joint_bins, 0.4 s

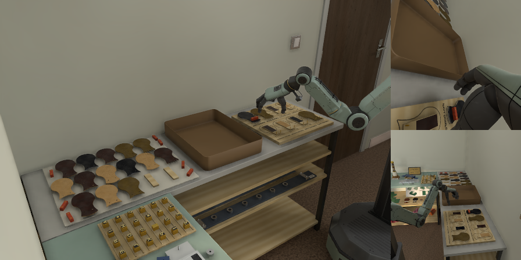R joints 40 32 102 -22 -94 -12, 522 -476 161, -25 -30 -92, 71 -71 4, 99, tips 19 -3 148, 31 116 150, 8 115 150, -13 48 80. Torso joints 593. Base. Camera 1725 680 879, -48 -75 -45, -84 54 -2

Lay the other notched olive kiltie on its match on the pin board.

128 128 128 128 128 128 219 128 128 128 128 128 128 128 128 128 128 128 128 128 204 128 128
